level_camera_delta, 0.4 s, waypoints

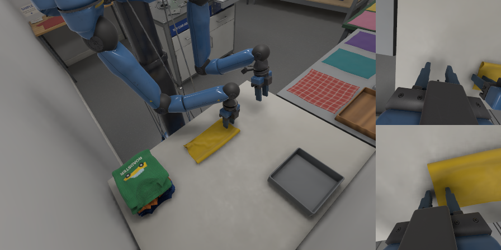R 93 783 601, -3 100 -2, -79 -4 -62, 36. L 270 694 687, 12 97 -22, -78 -4 -62, 39. Base. Camera 796, -13 78 61, 99 16 0

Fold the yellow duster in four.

R496502497500500500490 L500500501 B500500500
